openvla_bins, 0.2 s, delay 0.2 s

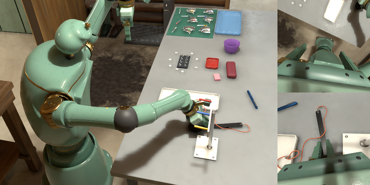R 315 141 1371, 70 54 48, 0 66 -75, 16. L -40 -271 1349, 7 75 65, -7 66 -75, 110. Camera 1051, -8 -75 -65

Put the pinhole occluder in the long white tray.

116 106 136 128 132 131 1 128 128 128 128 128 128 255
